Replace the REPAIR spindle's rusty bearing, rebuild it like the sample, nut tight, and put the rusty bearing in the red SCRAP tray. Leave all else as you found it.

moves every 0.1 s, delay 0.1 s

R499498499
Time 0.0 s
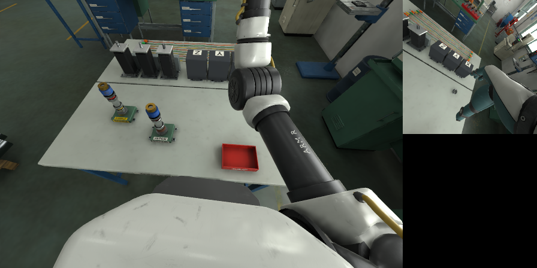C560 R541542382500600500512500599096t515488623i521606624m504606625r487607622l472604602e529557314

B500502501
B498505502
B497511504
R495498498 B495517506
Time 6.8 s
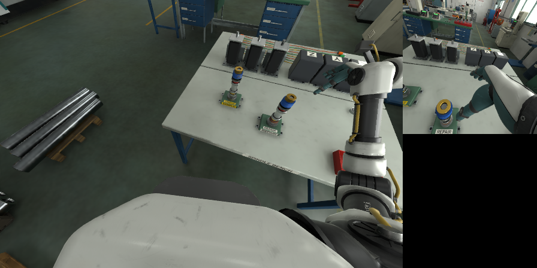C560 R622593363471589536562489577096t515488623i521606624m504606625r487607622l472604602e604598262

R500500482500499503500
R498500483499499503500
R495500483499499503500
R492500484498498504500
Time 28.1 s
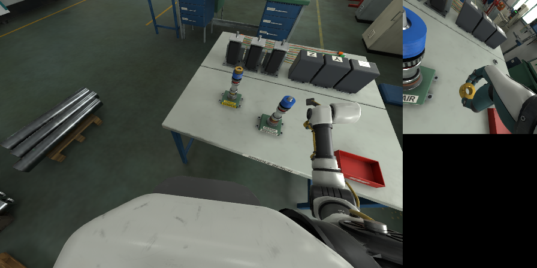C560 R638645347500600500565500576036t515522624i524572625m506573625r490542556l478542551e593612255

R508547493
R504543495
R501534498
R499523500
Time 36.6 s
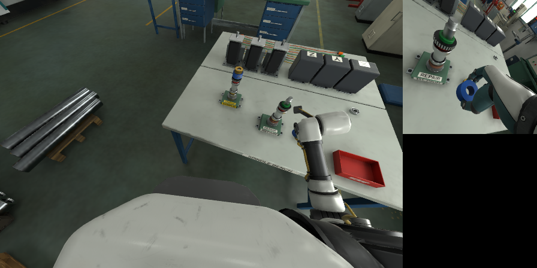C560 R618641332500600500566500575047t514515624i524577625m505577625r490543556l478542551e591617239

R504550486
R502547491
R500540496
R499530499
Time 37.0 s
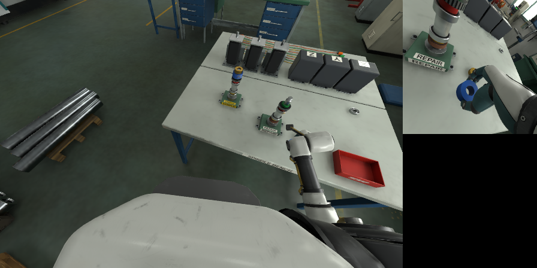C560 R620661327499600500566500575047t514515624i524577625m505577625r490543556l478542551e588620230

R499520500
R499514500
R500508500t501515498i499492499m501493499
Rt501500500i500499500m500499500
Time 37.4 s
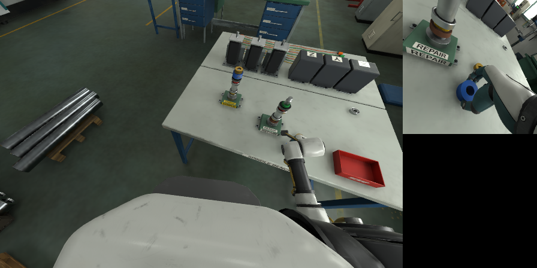C560 R620670327500600500566500575047t514515624i524577625m505577625r490543556l478542551e583622230

Rt500498500i500502500m500502500
Rt500496500i500504500m499504500
Rt500491500i500511500m500511500r500499502l500499501
Rt500489500i500512500m501512500r500497503l501497503
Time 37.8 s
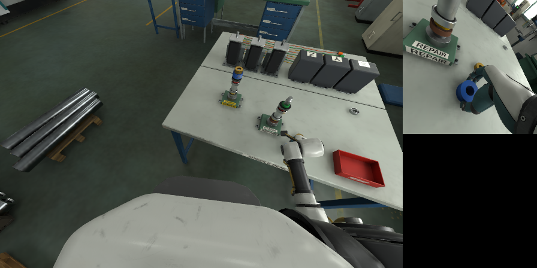C560 R620670327500600500566500575054t515511624i524580626m505580625r490543556l478542551e583623230

Rt500493500i500508500m501508500r500498506l500499504
Rt500498500r500499504l501498505
R499497500r500500503l501499506
R499496500i500499500r500500502l501499504
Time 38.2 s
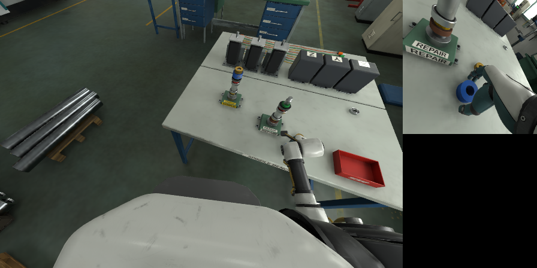C560 R620670327500600500566500575072t514503624i524590626m506590625r490540561l478540555e583623230

Rt501501500r500500502
Rr500500502l500500501
Rr500500502l500500501
Rr500500502
Rr500500502
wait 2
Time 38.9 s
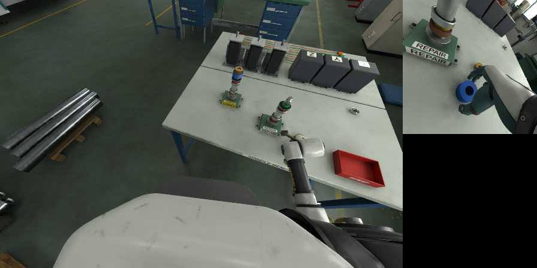C560 R620670327500600500566500575070t515504624i524589626m506590625r490540566l479539559e583622230

R502493498
R505485496501500500500
R510472498503500503500
R510463504506500507500
R506459515510500511500
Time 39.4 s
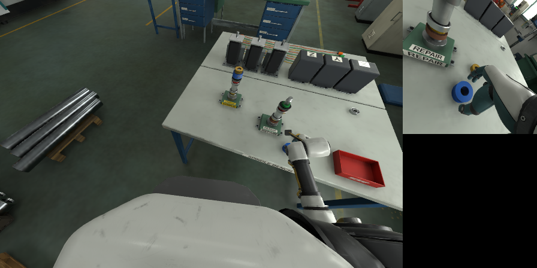C560 R622665326498600502566500575070t515504625i524589626m506590625r490540566l479539559e588619228

R499460524512500514500
R496461531513500516500
R495462532514500516500
R495462532514500516500
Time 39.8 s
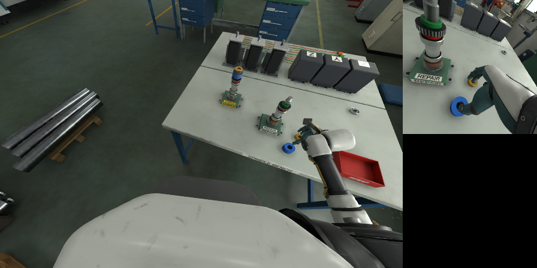C560 R623649335481597517566500575070t515504624i524589626m506590625r490540566l479539559e601609228

R495463531514500515500
R495463531513500515500
R496466529513501514500
R496474522510500511500
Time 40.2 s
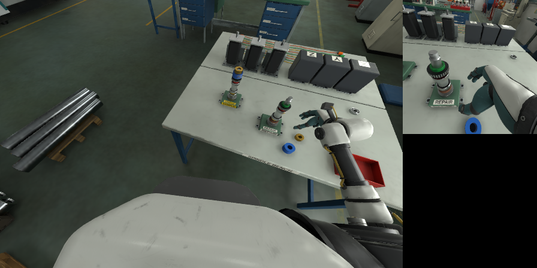C560 R620634348461586534566500575070t515504625i524589626m506590625r490540566l479539559e607603233

R497482515507500507500
R498490507503500504500
hold
R499498500
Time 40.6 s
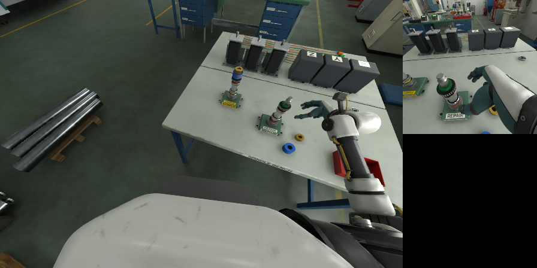C560 R619626355452577542566500575070t515504625i524589626m506590625r490540566l479539559e607602237

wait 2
Ri499501500m500499500
Rt500496500i498505500m500487497
Rt500490500i495511500m499466481
Rt500486499i493514499m500459463
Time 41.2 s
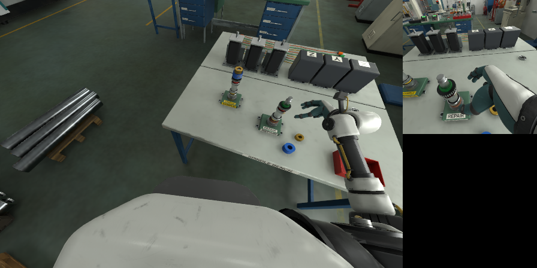C560 R619626355452577542566500575070t515504625i523590626m506587625r490540566l479539559e607602237

Rt500487498i493511498m500468458
Rm501486470
hold
Rt500499500m501499494
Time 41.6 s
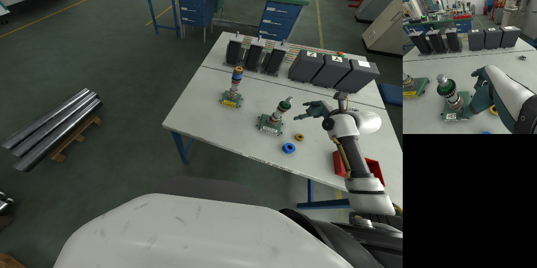C560 R619626355452577542566500575071t515489623i516605624m506544582r490540566l479539559e607602237

Rm500500496
hold
R497499501t500517502i500489502m500500498
R493500504t500512502
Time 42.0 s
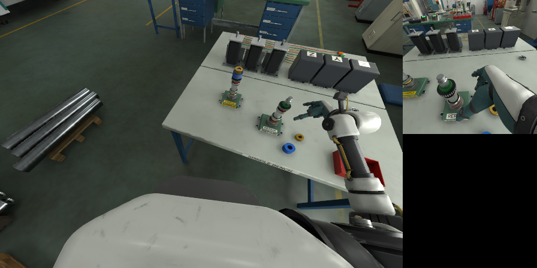C560 R619626355452577542566500575072t515488623i515606624m506544575r490540566l479539559e607602237

R489501508t500512501i500488501
R485502512t500499500i500498500
R483502514t500509501i500490501m500500498r500500499l500500499
R482501514t500502500i500496500m500501500r500500501l500500501
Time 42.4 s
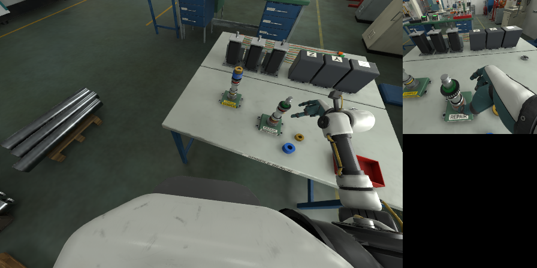C560 R616627358452577542566500575052t515501625i515593626m506543574r490540566l479539559e603606241

R483500514t500501499i500497499m500500501
R483499513t500498499i500500499m500500501r500500501l500500501
R484499512t500501499
R486499510t500503500i500495500
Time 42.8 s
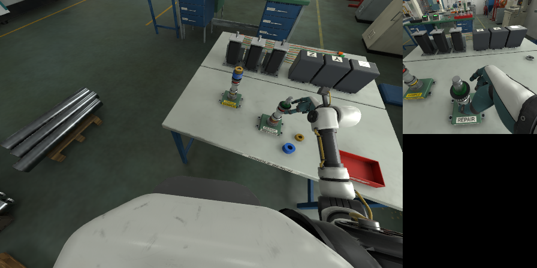C560 R610628363452577542566500575048t515503625i515588625m506544575r490540566l478539560e595612248

R490499507t501515500i501484500m500500497r500500497l501500498
R495498503t500501500i500501500m500499500r500500499l501500500
Rm500500501
Ri499509500r500500501
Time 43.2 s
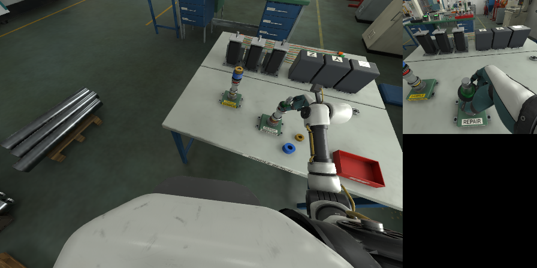C560 R606628367452577542566500575035t516512625i516580626m506543573r490540565l479539559e591615252

Rt500510499i500486499m500501499l500500499
Rt501523498i502473497m500500497r500500497l500500497
Rt500509500i500492500m500500499r500500501l499500500
Ri500495500m500500501r500500501l500500501
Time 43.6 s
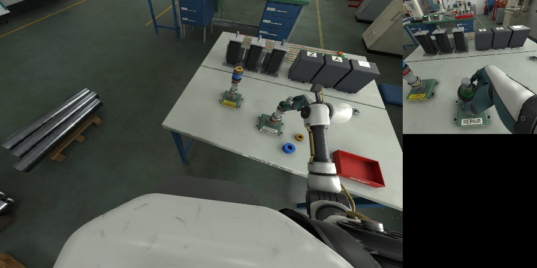C560 R606628367452577542566500575033t515513624i515579625m506544573r490540565l479539559e591614252

Rt501515498i502484497m500500499r500501500l500501500
Rt502526495i503473494m500500497r500500497l501501497
Rt502529494i503471493
Rt502530493i503470492m500500497r500500497
Rm500500497r500500497l500500498
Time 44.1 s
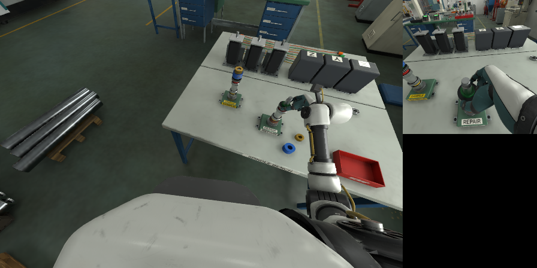C560 R606628367452577542566500575032t515514624i515578625m506544571r490540563l479540557e591614252

Rm500500497l500500498
Rm500500497r500500497l500500498
R499497500m500500497r500500497l500501498
R499492500
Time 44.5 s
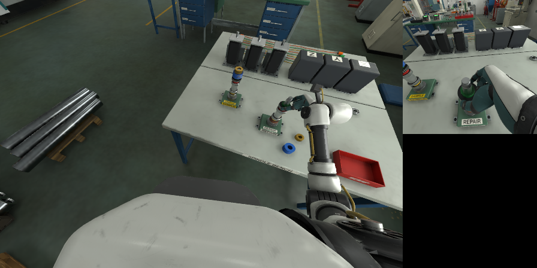C560 R606628367452577542566500575032t515514624i515578625m506544567r490540560l479540554e591614252

R499484500m500500497r500501498l500501498
R499470499
R499459499
R498452499m500501499r499501499l500501499
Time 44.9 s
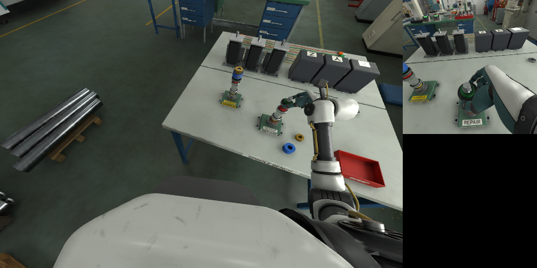C560 R606621366452577542566500575032t515514624i515578625m506544564r491541557l478541552e593613253

R496454498
R487466494500498500500
R476479490500497500500r500501499
R464496484500495500500
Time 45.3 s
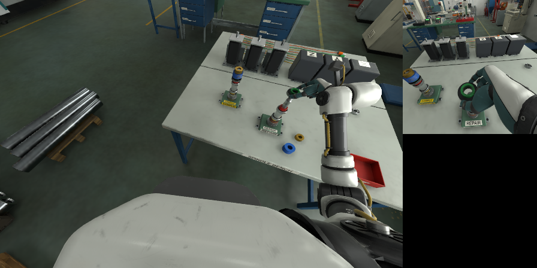C560 R603606365451577542565500576032t515514624i515578625m506545563r490542557l478542551e597608256

R456510481500494500500
R455524480500493500500
R458532482500493500500
R464540485500494500500
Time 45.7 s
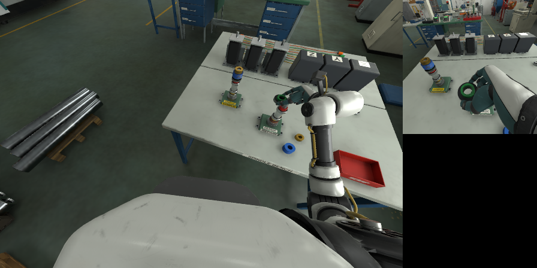C560 R587612358448577538559500580032t515514624i515578625m506545563r490542556l478542551e592615251

R469544488500494500500
R472548489500494500500
R473548489500494500500
R474548489500495500500
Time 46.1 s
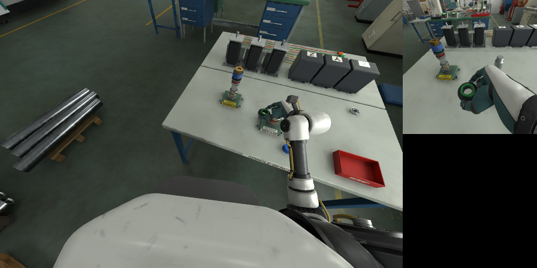C560 R575630353445577534553500585032t515514624i515578625m506545563r490542556l478542551e579624243

R475548489500495500500
R478548490500495500500
R481547492500496500500
R487547494
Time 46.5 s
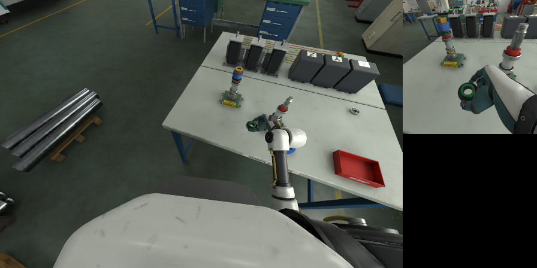C560 R566650349443577530546500589032t515514624i515578625m506545563r490542556l478542551e566629236

R491545496500498500500
R496535498
R498525500
R499516500
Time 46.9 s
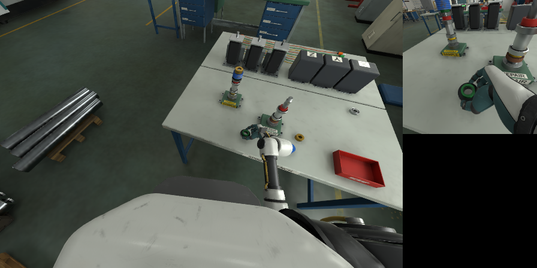C560 R563667348442577528544500590032t515514624i515578625m506545563r490542556l478542551e560631234

R499511500t502522496i503477495
R499505500t501508499i501492499
Rt500499500i500501500
Rt500497500i499504500
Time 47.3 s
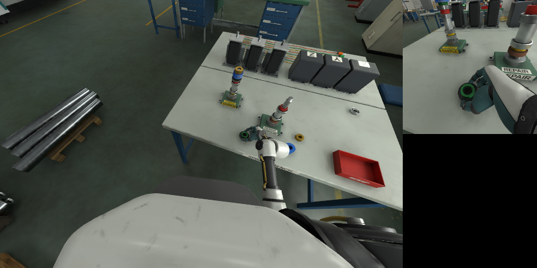C560 R563671348442577529544500590033t515513624i515579625m506545563r490542556l478542551e559631235

Rt500495500i500505500
Rt500488500i500512500m500499505r500500503l501498503
Rt500491500i500509500m500498507r500499504l500499503
Rt500495500m500499509r500498507l501498505
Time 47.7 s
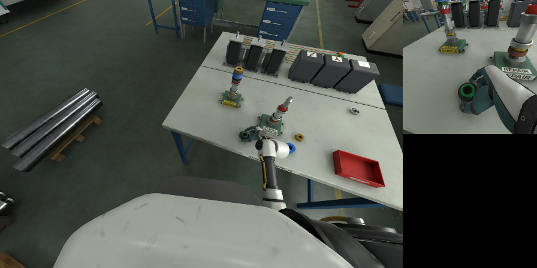C560 R563671348442577528544500590045t514505625i515588626m506544565r490542557l478541553e559631235

Ri501500500m500500506l500499502
R499497500i500499500m500501504r500500504l500500502
R499496500t500501500m500500502r500500502l500500502
Rr500500502
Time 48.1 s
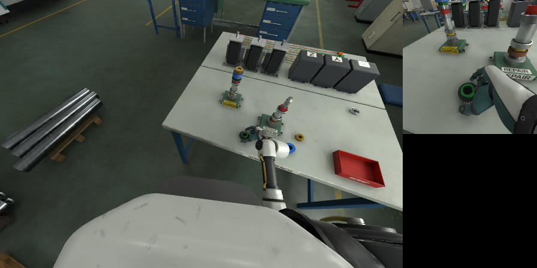C560 R563671348442577528544500590049t515503624i515590625m506544573r490541563l478540556e559631235

Rm500500501r500500502
Rr500500502l500500502
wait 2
R502493498l501499501
R506486497
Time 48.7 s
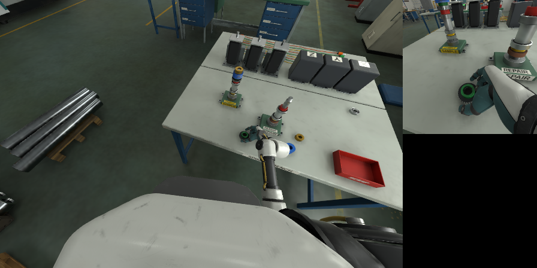C560 R563671348442577528544500590048t515503624i515590625m506544574r490540566l478540559e559631235

R514476495500501500500
R523470493500502500500
R534467494500503500500t501511500i501489500m500500499r500500499l500500499
R541469496500504500500t500503500i500497500m500500501r500499500l500500499
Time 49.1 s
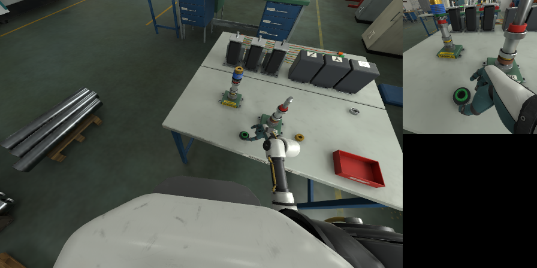C560 R571661346443577530546500589048t515504624i515589625m506544574r490540566l479539560e566629232

R546471499500505500500t501516499i501484499m500500499r500500498
R548473500500506500500t500497500i500504500m500500501r499500500l500500501
R548473501500506500500r500501500l500500501
R549473500500506500500r500500501
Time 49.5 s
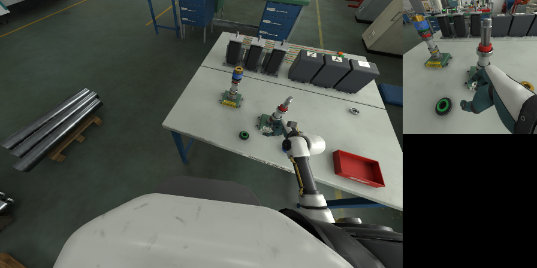C560 R589650346445577534552500585035t515513624i515581625m506544574r490540565l479539559e585621229

R549474500500506500500
R549474500500507500500
R549473501500507499500
R546474501500506499500
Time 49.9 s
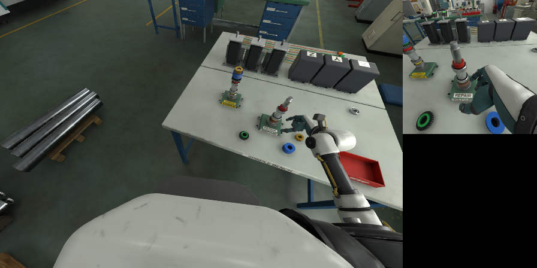C560 R609640346448576538560500580044t515507625i515587626m506544575r490540566l479539560e603607227

R539477505500505500500
R528482509500505500500
R509490517500504500500
R490497524
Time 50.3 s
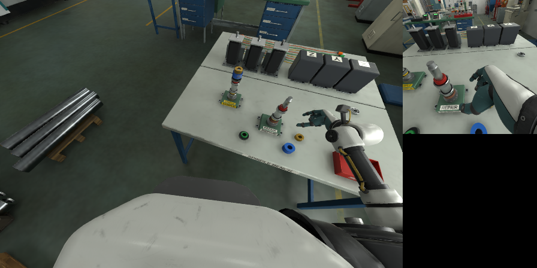C560 R623633348451577542565500576044t515507625i515587626m506544575r490540566l479539560e612596229

R474503529
R468505530500501499500
R467505528
R470503525
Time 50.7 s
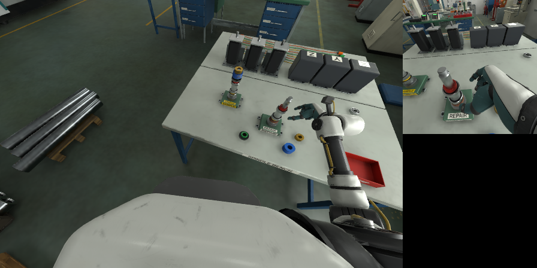C560 R614634359452577542566500575044t515507625i515587626m506544575r490540566l479539560e601609241

R477501519
R484500513
R491499506
hold
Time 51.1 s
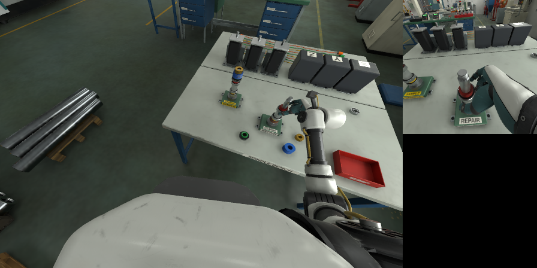C560 R606635366452577542566500575044t515507625i515587626m506544575r490540566l479539560e590616251

hold
Rt500506500i500495500
Rt500512500i500489500
Ri500489500
Rt500510500i500488500
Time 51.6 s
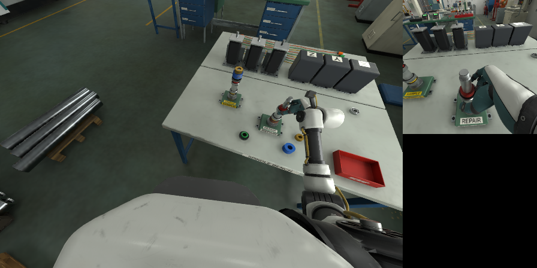C560 R606635367452577542566500575037t515511625i515582626m506544575r490540566l479539560e589616252

Rt500504499i500494499m500500499
Rt501520496i502479495m500500497r500500497l500500498
Rt503535490i505465488l501500497
Rt504540487i506461485m500500497r500500497
Rt504543485i505459484m500500497r500500497l501501497
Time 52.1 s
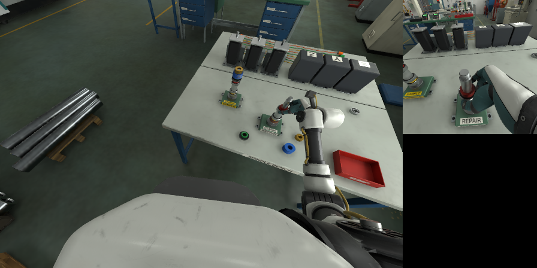C560 R606635367452577542566500575028t515516624i515576625m506544572r490540564l479539558e589616252

Ri505459484m500500497r500500497
Rm500500497l501500498
Rm500500497r500500497l500500498
hold
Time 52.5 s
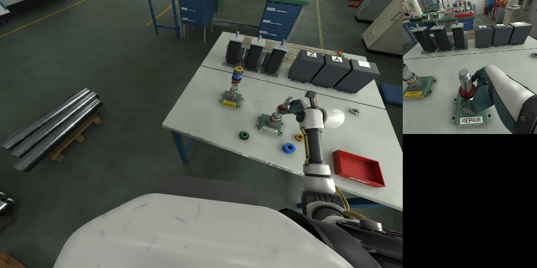C560 R606635367452577542566500575027t515517624i516576625m506544568r490540561l479540555e589616252

Rm500500497r500501497l500500498
R499494500m500500497l500501498
R499489500
R499482500m500501498r499501498
R499474500
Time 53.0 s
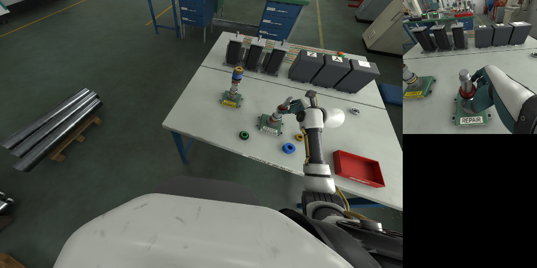C560 R606635366452577542567501575027t514517624i516576625m506544564r490541558l479540552e589616252

R499465499t509542485m500501499l500501499
R500457499
R500450499t511542485r500502499
R500449499
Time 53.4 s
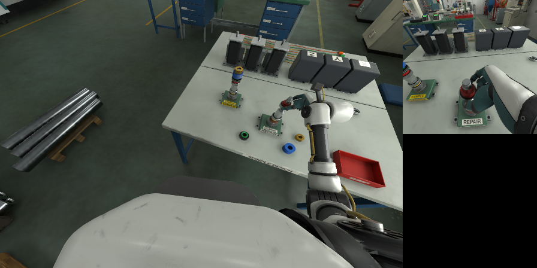C560 R606627366452577542567501575028t511517624i517575625m506545563r490541556l478541552e592614252

R498453497
R494459492500501500500
R487476481500503500500
R480492469500505500500
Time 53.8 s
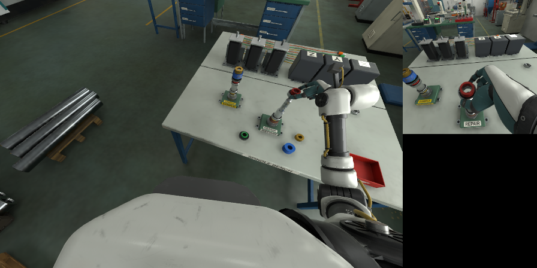C560 R605607365453577543567500574028t516517625i517576625m506545563r490543556l478542551e598608255

R475510461500506500500
R474523459500507500500
R476535464500507501500
R480544471500507501500
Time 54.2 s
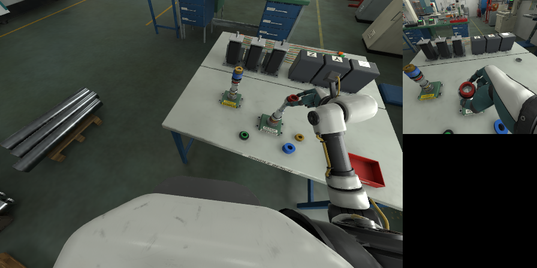C560 R597609352457577547573499568028t517517625i517576625m506545563r490543556l478542551e600610240

R484550478500506500500
R486552482500505500500
R488553484499505500500
R488553484500505500500
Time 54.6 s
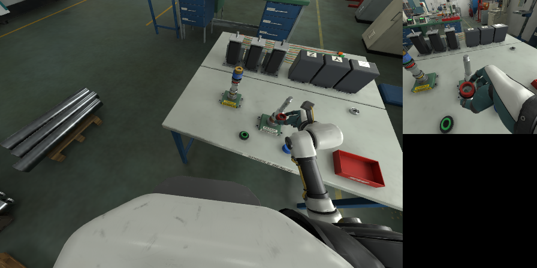C560 R591629343460576551579500562028t517517625i517576625m506545563r490543556l478542551e587620226

R489552485500504500500
R491552487500504500500
R493550491
R495547494500502500500
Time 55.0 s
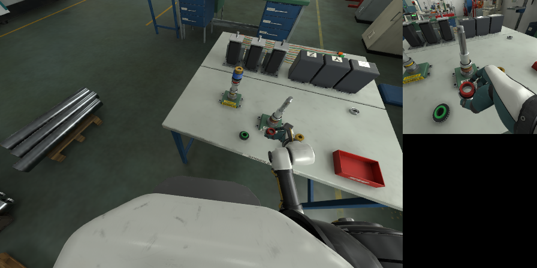C560 R588650337463576553582500557028t517517625i517576625m506545563r490543556l478542551e570627219

R497541496
R499529499
R499520500
R499513501
